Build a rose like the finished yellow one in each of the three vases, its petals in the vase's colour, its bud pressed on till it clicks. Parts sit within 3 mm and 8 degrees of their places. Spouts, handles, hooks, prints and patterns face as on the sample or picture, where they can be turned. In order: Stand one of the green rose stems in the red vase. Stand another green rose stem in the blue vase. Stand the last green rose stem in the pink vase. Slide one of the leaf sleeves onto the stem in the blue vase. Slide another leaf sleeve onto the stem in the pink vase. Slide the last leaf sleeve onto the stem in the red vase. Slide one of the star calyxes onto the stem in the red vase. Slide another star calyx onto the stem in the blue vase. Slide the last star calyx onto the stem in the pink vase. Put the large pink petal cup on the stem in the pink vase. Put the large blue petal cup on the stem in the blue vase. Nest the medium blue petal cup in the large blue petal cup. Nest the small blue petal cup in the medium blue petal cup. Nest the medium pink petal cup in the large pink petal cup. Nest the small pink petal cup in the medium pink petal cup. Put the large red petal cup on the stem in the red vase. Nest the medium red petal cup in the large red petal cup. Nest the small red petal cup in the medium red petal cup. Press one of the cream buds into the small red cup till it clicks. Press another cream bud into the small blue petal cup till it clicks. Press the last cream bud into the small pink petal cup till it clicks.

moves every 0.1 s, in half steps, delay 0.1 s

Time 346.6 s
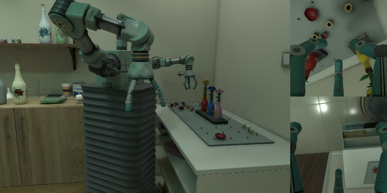C510 R497542445500600500546500589142t500418647i571541647m429541647e430464456 L591568712508599494500506600051t500534646i529483646m471483646e517518717

L466580605509482513500
L469586593508486508500
L474590580507490506500
L483580555503494503500
L488564532
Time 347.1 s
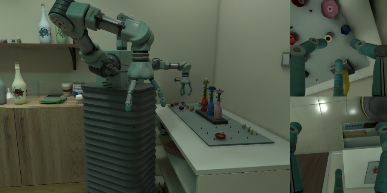C510 R497542445500600500546500589142t500418647i571541647m429541647e430464456 L585585733501600499488501599051t500534646i529483646m471483646e516520717

L493538513
Le502512499
hold
hold
hold
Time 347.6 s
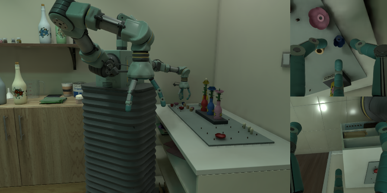C510 R497542445499600500546500589142t500418647i571541647m429541647e430464456 L584594737500600500487500599051t500534646i529483646m471483646e518522716

L498496500
L498504500t500496500i496502500m504502500
L498516501
L498528501t500496500i496502500m504502500
L498534501t500499500
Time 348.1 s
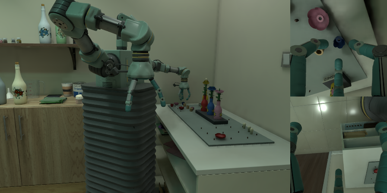C510 R497542445499600500546500589142t500418647i571541647m429541647e430464456 L584595737500600500487500599044t500530646i526485646m474485646e518523716

L498534501t500495499i494504498m506504498
L498530501t500499500i499501500m502501500
L498522500t500496499i495503498m505503498
Lt500501501i502499501m498499501
hold
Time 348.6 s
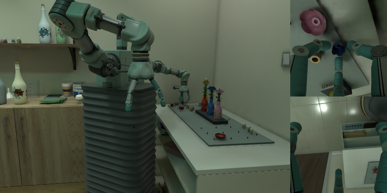C510 R497542445499600500546500589142t500418647i571541647m429541647e430464456 L584602738500600500487500599034t500526646i521488645m479488645e520524715

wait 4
L497496497
hold
hold
hold
Lt500496500i497502500m503502500
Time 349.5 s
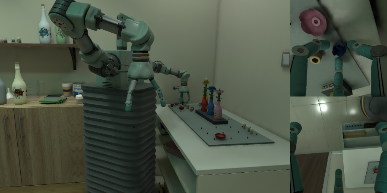C510 R497542445499600500546500589142t500418647i571541647m429541647e430464456 L584603737500600500487500599039t500528647i524486646m477486646e520524715

Lt500495500i492505500m504502500
Lt500495500i496502500m504502500
Lt500495500i496502500m504502500
Lt500495500i497502500m504502500
Lt500498500i499501500m502501500
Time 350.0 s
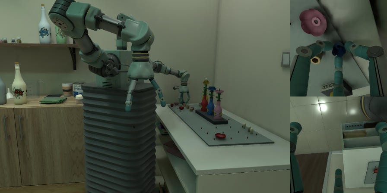C510 R497542445499600500546500589142t500418647i571541647m429541647e430464456 L584603737500600500487500599028t500522647i519489647m481489647e519524715

Lt500497498i495503498m504503498
Lt500494497i491505496m508505496
hold
hold
Li493504496m507504497
hold
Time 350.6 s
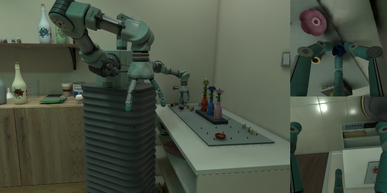C510 R497542445499600500546500589142t500418647i571541647m429541647e430464456 L584603737500600500487500599025t500521646i517490647m482490646e520524715

L498494500
L498480500
L499464498
L500440490
L503420480500502500500e488486505
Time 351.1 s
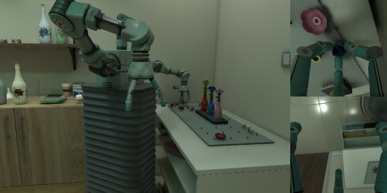C510 R497542445499600500546500589142t500418647i571541647m429541647e430464456 L584601737500600500487500599025t500521646i517490646m482490646e519524715

L509402461500506500500
L514392444500512500500
L520390425502516500500
L525392411500520500500
L528400402500522500500
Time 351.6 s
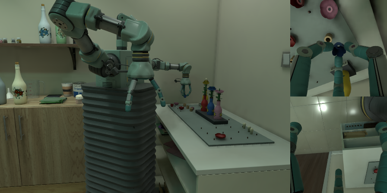C510 R497542445499600500546500589142t500418647i571541647m429541647e430464456 L586583729500600500492500600025t500521646i517490646m482490646e517519716

L529406396500524500500
L531412390500524500500
L533418387500524502500
L534422385500524502500
L534426383500524502500
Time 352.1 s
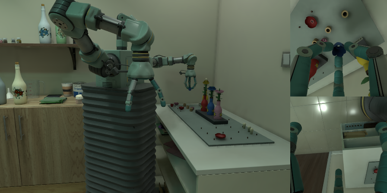C510 R497542445499600500546500589142t500418647i571541647m429541647e430464456 L593564709500600501508499600025t500521646i517490646m482490646e523514715

L535428381500524500500
L535430381498524500500
L533432378498524500500t500494497i494505497
L533434378498524500500
L536438377500524500500
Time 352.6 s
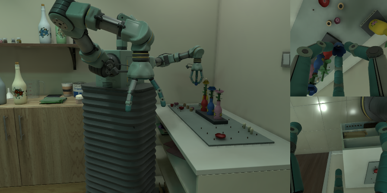C510 R497542445499600500546500589142t500418647i571541647m429541647e430464456 L600550685500600500525500597025t500521646i517490646m482490646e537511709

Re504502499 L536440375500524500500e590480435
L537442373500524500500e587470430
L537444373500524500500e582452425
L537450371500522500500e574446423
L537460373500520500500e569444420
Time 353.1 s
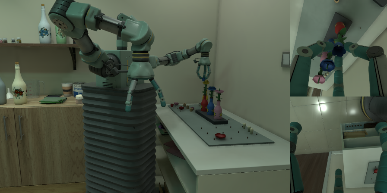C510 R497542445499600500546500589142t500418647i571541647m429541647e430464456 L608539660500600500540500591025t500521646i517490646m482490646e554507696

L536478377498516500500e565458419
L533500387
L525522415498506500500
L513534448
L503528478
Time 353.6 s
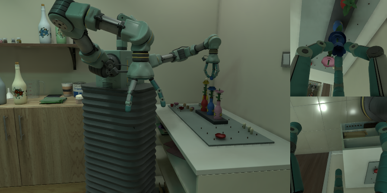C510 R497542445500600500546500589142t500418647i571541647m429541647e429464456 L615536636499600500550500587025t500521646i517490646m482490646e567499681

hold
hold
L498498501
hold
hold
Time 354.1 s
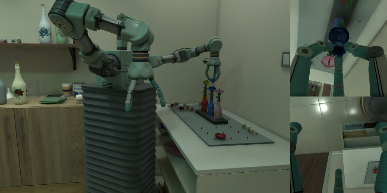C510 R497542445500600500546500589142t500418647i571541647m429541647e429464456 L616539633500600500550500586025t500521646i517490646m482490646e568501680

hold
hold
L497498503
hold
hold
hold
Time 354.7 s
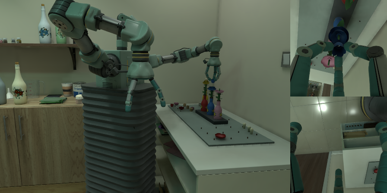C510 R497542445500600500546500589142t500418647i571541647m429541647e429464456 L616540633500600500550500586025t500521646i517490646m482490646e568501680

hold
L497508503500496498500
L495518505500492498500t500494498i493504497m507505496
L495526505500492498500
L495530503500494500500
L498526501
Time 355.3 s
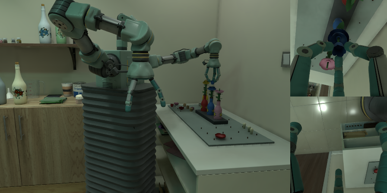C510 R497542445500600500546500589142t500418647i571541647m429541647e429464456 L616543634500600500547500588025t500521646i517490646m482490646e567503681

L498524501500498500500
L498520501
L496520501
L498518501
L498518501
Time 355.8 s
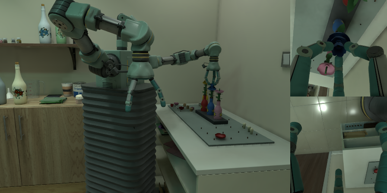C510 R497542445500600500546500589142t500418647i571541647m429541647e429464456 L616548634500600500546500589025t500521646i517490646m482490646e567506682

hold
hold
L498500500
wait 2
Lt500497499i497502499m503502499
Lt500499500i499500500m501500500
